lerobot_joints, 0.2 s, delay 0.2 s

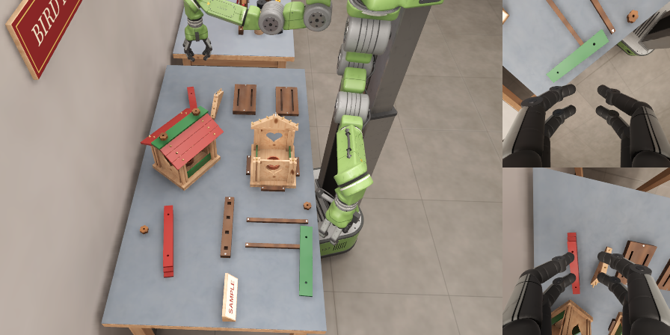R joints 24 -8 72 40 132 131 -69, 495 -378 199, 1 0 -100, -100 5 -1, 34, tips 18 -25 147, 18 25 147, -18 25 146, -18 -25 146. L joints 67 -27 86 46 48 -132 15, 234 559 204, 0 1 -100, -82 -57 -1, 31, tips 18 24 146, 18 -24 146, -18 -24 146, -18 24 146. Torso joints 832. Base. Camera 629 1081 1254, -16 -60 -78, -97 23 1
{"right_j1.pos": 23.6, "right_j2.pos": -7.6, "right_j3.pos": 71.8, "right_j4.pos": 40.1, "right_j5.pos": 132.5, "right_j6.pos": 130.9, "right_j7.pos": -68.5, "right_grip.pos": 27, "right_thumb_x.pos": 18.4, "right_thumb_y.pos": -24.8, "right_thumb_z.pos": 146.8, "right_index_x.pos": 18.4, "right_index_y.pos": 25.0, "right_index_z.pos": 146.8, "right_middle_x.pos": -18.4, "right_middle_y.pos": 25.0, "right_middle_z.pos": 146.5, "right_ring_x.pos": -18.4, "right_ring_y.pos": -25.0, "right_ring_z.pos": 146.5, "left_j1.pos": 67.3, "left_j2.pos": -26.9, "left_j3.pos": 85.7, "left_j4.pos": 46.1, "left_j5.pos": 48.1, "left_j6.pos": -131.7, "left_j7.pos": 15.3, "left_grip.pos": 25, "left_thumb_x.pos": 18.4, "left_thumb_y.pos": 23.7, "left_thumb_z.pos": 146.2, "left_index_x.pos": 18.4, "left_index_y.pos": -23.7, "left_index_z.pos": 146.1, "left_middle_x.pos": -18.4, "left_middle_y.pos": -23.9, "left_middle_z.pos": 146.2, "left_ring_x.pos": -18.4, "left_ring_y.pos": 23.7, "left_ring_z.pos": 146.3, "t1.pos": 832.0, "forward.pos": 0.0, "left.pos": 0.0, "turn_left.pos": 0.0}

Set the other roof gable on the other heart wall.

{"right_j1.pos": 13.7, "right_j2.pos": -21.7, "right_j3.pos": 65.3, "right_j4.pos": 56.8, "right_j5.pos": 136.1, "right_j6.pos": 125.1, "right_j7.pos": -38.3, "right_grip.pos": 27, "right_thumb_x.pos": 18.4, "right_thumb_y.pos": -24.9, "right_thumb_z.pos": 146.8, "right_index_x.pos": 18.4, "right_index_y.pos": 25.5, "right_index_z.pos": 147.1, "right_middle_x.pos": -18.4, "right_middle_y.pos": 24.9, "right_middle_z.pos": 146.4, "right_ring_x.pos": -18.4, "right_ring_y.pos": -25.1, "right_ring_z.pos": 146.4, "left_j1.pos": 67.2, "left_j2.pos": -26.9, "left_j3.pos": 85.7, "left_j4.pos": 46.0, "left_j5.pos": 48.1, "left_j6.pos": -131.7, "left_j7.pos": 15.4, "left_grip.pos": 25, "left_thumb_x.pos": 18.4, "left_thumb_y.pos": 23.5, "left_thumb_z.pos": 146.4, "left_index_x.pos": 18.4, "left_index_y.pos": -23.6, "left_index_z.pos": 146.2, "left_middle_x.pos": -18.4, "left_middle_y.pos": -24.5, "left_middle_z.pos": 146.2, "left_ring_x.pos": -18.4, "left_ring_y.pos": 23.8, "left_ring_z.pos": 146.2, "t1.pos": 832.1, "forward.pos": 0.0, "left.pos": 0.0, "turn_left.pos": 0.0}
